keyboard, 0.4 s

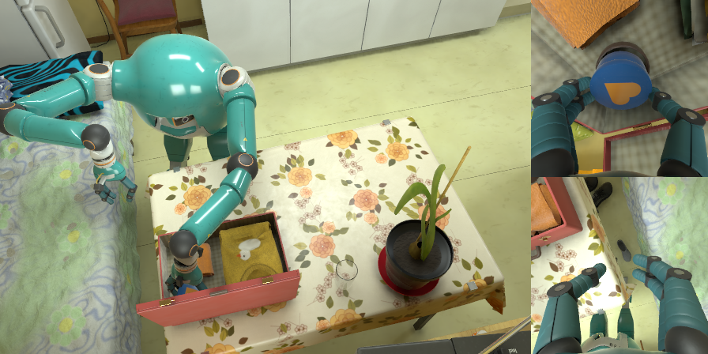R -500 1111 667, -1 98 -22, -100 1 8, 37, tips 0 -28 146, 12 26 147, -12 26 147. L -283 1222 400, -10 97 -23, 91 0 -41, 74, tips 0 48 145, 12 -44 147, -12 -42 147. Base. Camera 1290, -4 84 55, 100 5 0

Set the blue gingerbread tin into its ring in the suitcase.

L> d1 f5 s1 x15
